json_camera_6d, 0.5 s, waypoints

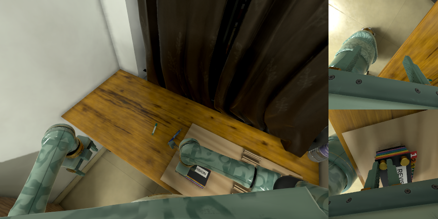R 93 273 683, 0 60 80, 52 -68 51, 17. L -313 212 601, -1 60 80, 23 -78 59, 91. Base. Camera 1540, 0 -60 -80
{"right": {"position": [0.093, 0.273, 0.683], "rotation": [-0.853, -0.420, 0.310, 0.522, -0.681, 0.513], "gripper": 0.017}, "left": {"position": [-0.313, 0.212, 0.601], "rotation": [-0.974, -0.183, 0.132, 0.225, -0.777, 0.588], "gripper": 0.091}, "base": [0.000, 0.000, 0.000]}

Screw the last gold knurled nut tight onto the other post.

{"right": {"position": [0.093, 0.274, 0.684], "rotation": [0.082, -0.799, 0.595, 0.997, 0.068, -0.046], "gripper": 0.000}, "left": {"position": [-0.312, 0.212, 0.601], "rotation": [-0.974, -0.183, 0.131, 0.225, -0.777, 0.588], "gripper": 0.091}, "base": [0.000, 0.000, 0.000]}
